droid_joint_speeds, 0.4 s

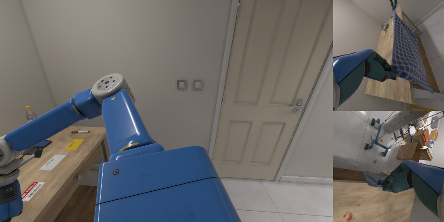R joints 93 85 -107 103 122 -53 -131, 559 -313 1078, 61 -1 -79, -64 58 -50, 0, tips 12 37 126, 21 50 125, 4 51 126. L joints 21 57 -9 110 78 -67 -35, 563 266 1074, 26 0 -97, -48 87 -13, 0, tips 16 -42 124, 22 -50 125, 4 -52 125. Torso joints 722. Base. Head -86 25. Camera 62 -81 1546, 6 -91 -42, -100 -7 0

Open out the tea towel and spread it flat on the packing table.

[0.02, -0.06, 0.00, -0.02, -0.02, 0.00, 0.05, 1.00, 0.000, 0.000, 0.000, 0.000, 0.000, 0.000, 0.000, 0.000, 0.000, 0.00, -0.01, 0.01, -0.08, 0.04, 0.01, -0.08, 1.00, 0.000, 0.000, 0.000, 0.000, 0.000, 0.000, 0.000, 0.000, 0.000, 0.000, 0.145, -0.004, 0.007, 0.00, 0.00]
